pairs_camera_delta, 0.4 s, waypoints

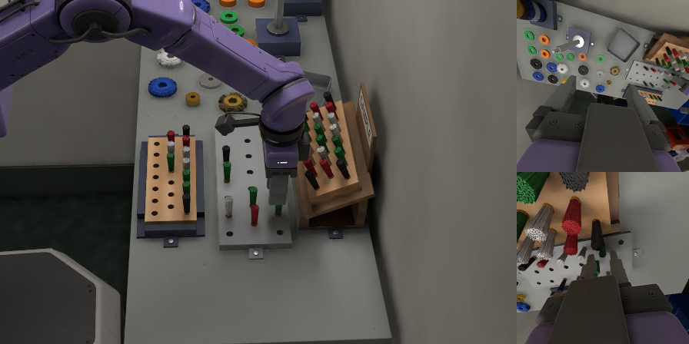R 30 30 1427, -3 72 69, 6 69 -72, 27. L 37 -437 1530, -3 72 69, 12 69 -71, 94. Base. Camera 1082, 3 -72 -69

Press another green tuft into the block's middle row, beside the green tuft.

R: position x=+4 y=+14 z=+13 rotation rx=+0.0 ry=+0.3 rz=-0.4 | L: position x=-1 y=+0 z=+0 | base forward=+0 left=+0 turn_left=+0.0
